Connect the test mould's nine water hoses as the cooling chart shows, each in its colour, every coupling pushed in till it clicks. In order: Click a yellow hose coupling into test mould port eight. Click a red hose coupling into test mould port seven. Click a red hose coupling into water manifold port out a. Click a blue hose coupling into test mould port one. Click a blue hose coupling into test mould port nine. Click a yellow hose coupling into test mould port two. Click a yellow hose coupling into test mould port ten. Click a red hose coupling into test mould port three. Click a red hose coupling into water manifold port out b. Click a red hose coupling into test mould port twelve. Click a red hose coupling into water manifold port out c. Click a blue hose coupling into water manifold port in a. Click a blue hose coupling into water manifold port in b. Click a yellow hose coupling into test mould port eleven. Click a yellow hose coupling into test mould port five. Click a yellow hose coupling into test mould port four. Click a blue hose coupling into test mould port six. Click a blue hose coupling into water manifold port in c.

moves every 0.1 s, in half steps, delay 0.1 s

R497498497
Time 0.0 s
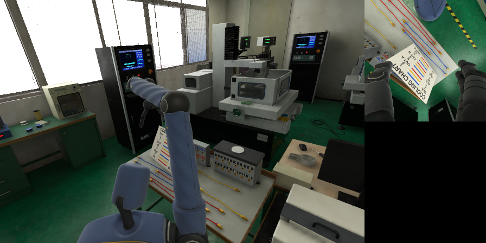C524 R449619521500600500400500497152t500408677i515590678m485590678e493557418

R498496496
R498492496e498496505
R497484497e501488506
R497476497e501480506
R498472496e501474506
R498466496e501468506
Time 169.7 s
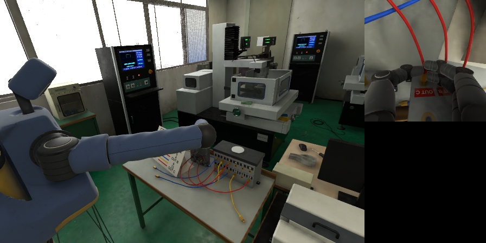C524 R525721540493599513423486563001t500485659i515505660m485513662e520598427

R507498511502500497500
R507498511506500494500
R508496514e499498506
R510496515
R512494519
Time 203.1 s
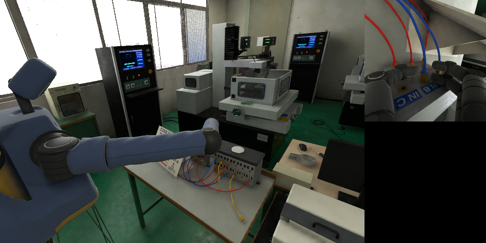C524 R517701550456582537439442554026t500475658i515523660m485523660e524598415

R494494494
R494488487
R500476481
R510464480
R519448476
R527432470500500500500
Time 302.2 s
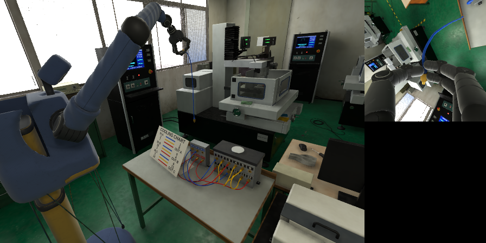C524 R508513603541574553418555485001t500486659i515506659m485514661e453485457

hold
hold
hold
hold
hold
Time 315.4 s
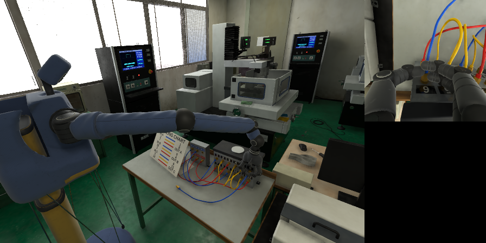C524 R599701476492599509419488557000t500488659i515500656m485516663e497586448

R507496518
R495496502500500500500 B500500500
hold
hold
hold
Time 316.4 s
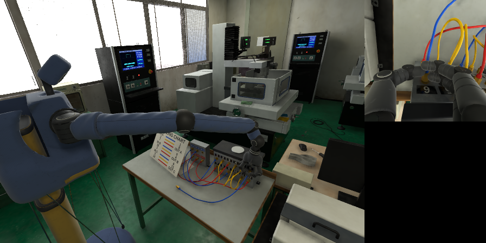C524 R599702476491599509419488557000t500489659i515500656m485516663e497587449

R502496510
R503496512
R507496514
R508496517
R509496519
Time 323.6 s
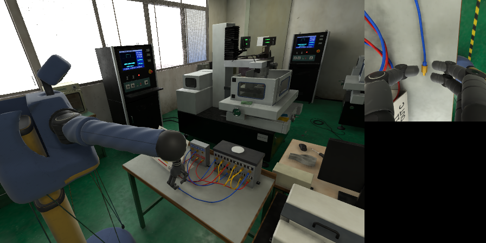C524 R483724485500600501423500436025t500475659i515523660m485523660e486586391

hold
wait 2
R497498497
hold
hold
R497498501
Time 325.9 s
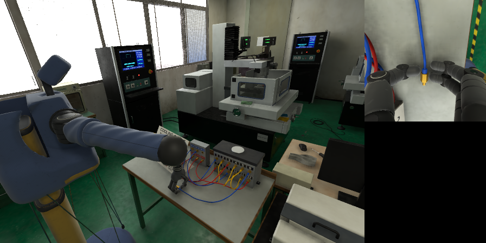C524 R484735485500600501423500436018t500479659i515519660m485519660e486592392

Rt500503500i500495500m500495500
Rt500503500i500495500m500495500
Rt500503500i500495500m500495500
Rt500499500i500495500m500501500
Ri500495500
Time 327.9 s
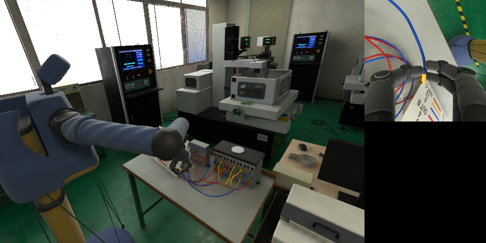C524 R490698489491600501402491484003t500485659i515508659m485513661e484581386

R585480566501570512500i500495497m500491496
R585492566504568511500
R584494567507564510500t500509495i500494497m500490496
R581498570508560508500e517508547
R574502576507554505500t500511494m500489495
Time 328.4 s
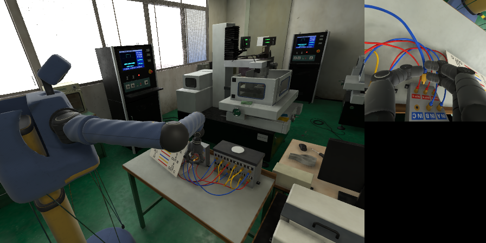C524 R512694507483598512412479542002t500485659i515507660m485513661e488580398

R555514588505542502500i500493496m500489494
R533526593504530502500
R513530591503516499500t500512492i500492495m500487493
R497528575
R487518553
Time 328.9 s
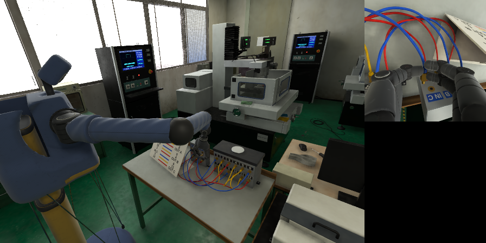C524 R523700530484597520428475565002t500485659i515506660m485513662e494584416

R484508532t500514492i500491495m500486493
R487502514
Rt500515491i500491494m500485492
hold
Rt500516490i500490494
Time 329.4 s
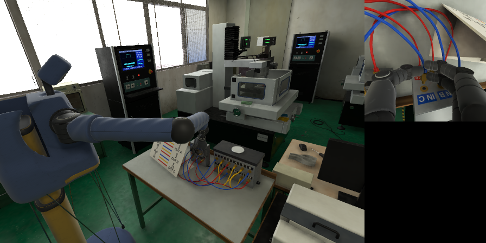C524 R521702536485597520428475565001t500486660i515506660m485513662e495586422

hold
R496496500
Rm500483491
hold
R497496501
R500494504500498500500
R501492507503496499500e503494512
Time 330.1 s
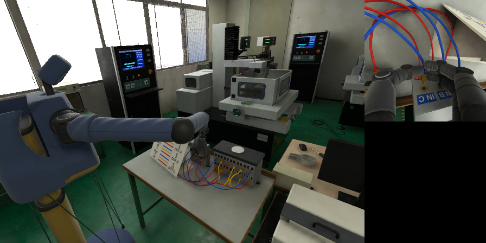C524 R521702536485597520428475564001t500486660i515505660m485513662e495586422

R503494508503496499500e502494510
R503496508501496498500e503502512
R502498505e503508512
R505492509
R503494508
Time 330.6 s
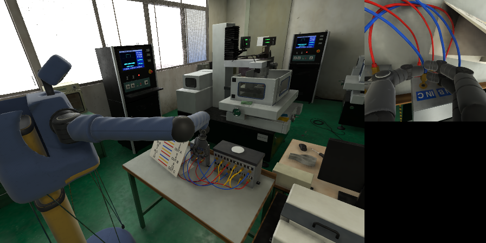C524 R523701538485597521426475562001t500486660i515505660m485513662e495585424

R501498507
R502496505
R503496508
R505496509
R507496510
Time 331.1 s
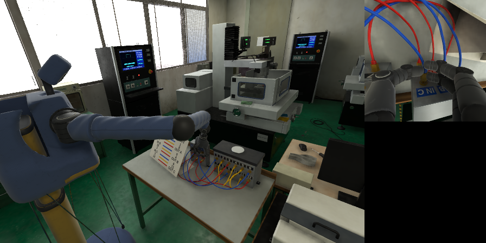C524 R525701540485597520426475562001t500486660i515505660m485513662e496585426

R508496512
R508496512
R509496515
R511496516
R512496518
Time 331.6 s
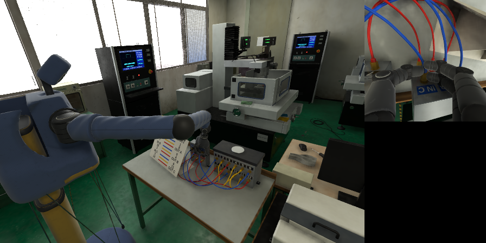C524 R526702541485597520426475562001t500486660i515505660m485513662e496585429

R511496516
R513496519
R516496522
R499496502
hold
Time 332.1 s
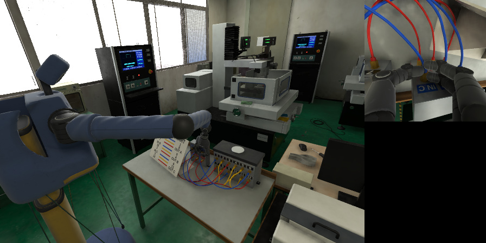C524 R526702542485597520426475562001t500486660i515505660m485514662e496586431

hold
hold
hold
R500496504
R498496504
R494494499
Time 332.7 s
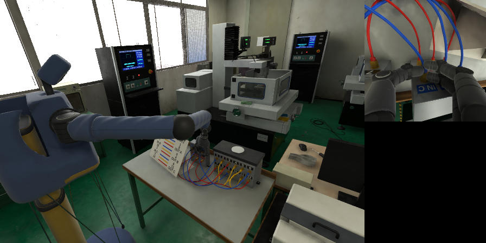C524 R526702541485597520426475562001t500486660i515505660m485514662e496586429

R495494498
R495496498
hold
hold
Rt500514490i500492494m500485491
Rt500505495i500502498m500495495
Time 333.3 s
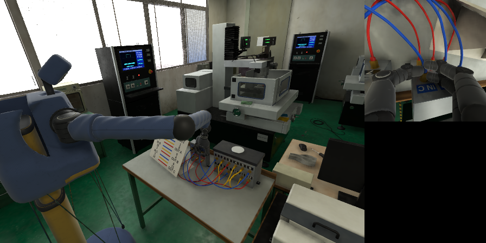C524 R526702541485597521426475562001t500486660i515505660m485513662e496586428

Rt500494499i500513500m500506497
Rt500489500i500517500m500509498
R495496498t500488502i500515501m500510499
Rt500493500i500508501m500506501
Rt500498499
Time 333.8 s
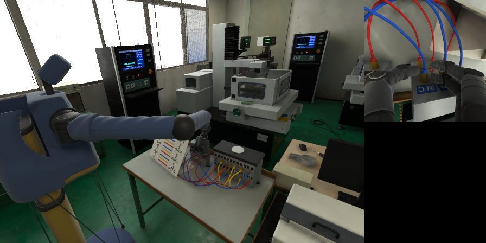C524 R526701541485597521426475562024t500475660i515522660m485522660e496586428

Rt500501499
hold
hold
R495492496
R491486490
R491474485
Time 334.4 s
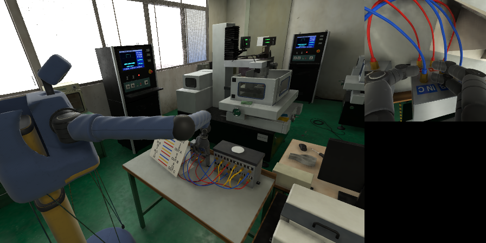C524 R526701541485597521426475562025t500476659i515523660m485523660e496586427

R496460483
R506440476
R514420467496500500500e496462483
R521408461492502499500e496454494
R522400464488502497500e498450505
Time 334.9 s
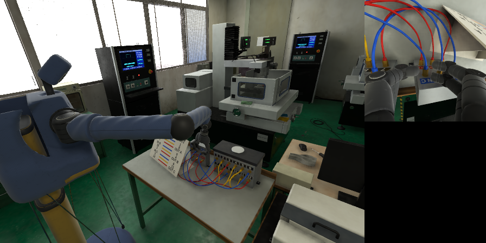C524 R527690535485597520426476562025t500476659i515523660m485523660e495580421

R520396469486502496500e498450510
R518392479485500494500e497446516
R515396487486500492500e498446525
R512400492486500492500e498448530
R511404494488500493500e493432530
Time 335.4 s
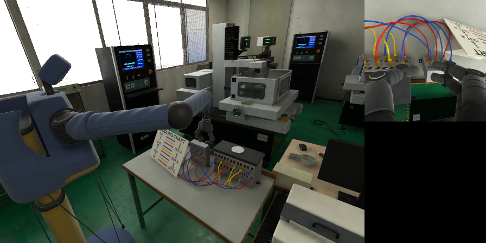C524 R533663527491599511425486565025t500476659i515523660m485523660e494566421

R511406494487500490500e487412534
R510412493488500488500e482402536
R504430495489500491500e482418531
R502454496493500495500e486442527
R501478498
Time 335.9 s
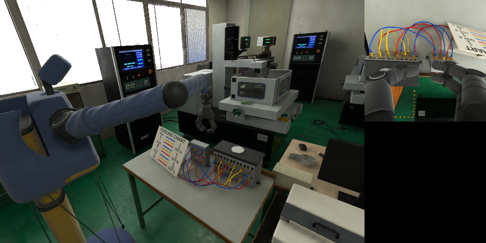C524 R536641525499600502425498566025t500476659i515523660m485523660e490545427

R500492500498500499500
hold
hold
hold
hold
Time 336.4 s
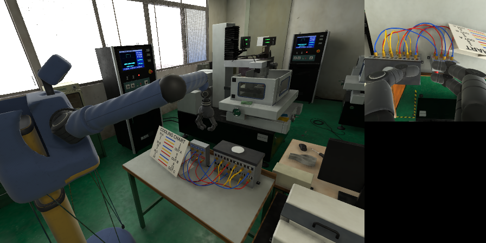C524 R537639525500600500425500566025t500476659i515523660m485523660e488541428

R493494501
hold
hold
hold
hold
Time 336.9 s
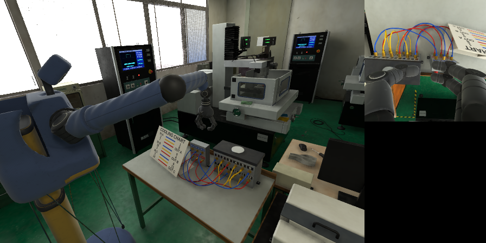C524 R537639525500600500425500566025t500476659i515523660m485523660e488541428

hold
hold
hold
hold
hold
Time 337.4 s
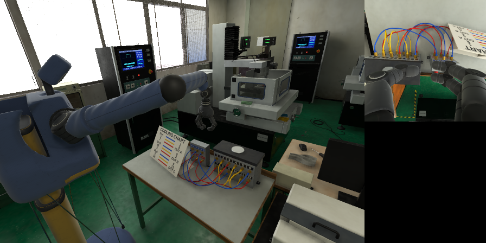C524 R537639525500600500425500566025t500476659i515523660m485523660e488541428

done
